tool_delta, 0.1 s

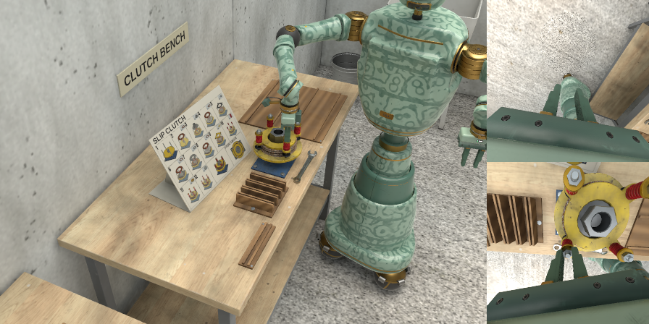R 155 1114 1513, 0 100 0, 12 0 99, 16. L 732 1057 1289, 0 100 1, -97 0 24, 27. Base. Camera 1273, 0 63 78, 100 1 0

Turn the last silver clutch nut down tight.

R499501500500500556484 L499500500 B500500500
